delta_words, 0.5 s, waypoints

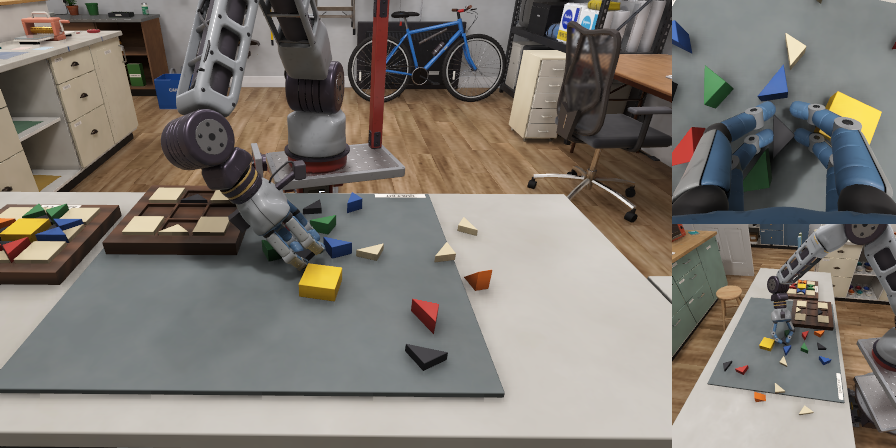R -48 408 619, 56 81 17, 29 0 -96, 15, tips 18 -16 145, 18 14 144, -18 20 146, -18 -20 146. Camera 443, 0 50 86, 100 0 0

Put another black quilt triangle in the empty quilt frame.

R up 12 close 2t500501500i500499500m500493498r500507498
